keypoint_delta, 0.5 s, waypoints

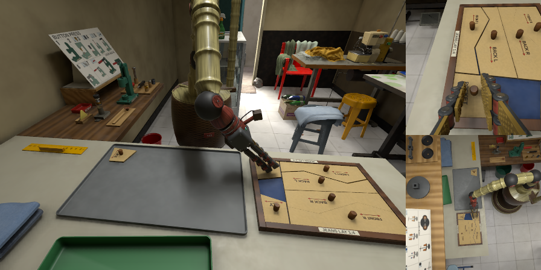R 212 423 482, 71 71 -4, -5 0 -100, 27. Camera 470, 0 55 84, 100 1 0

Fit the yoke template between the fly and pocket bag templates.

R447447516503500494493500479
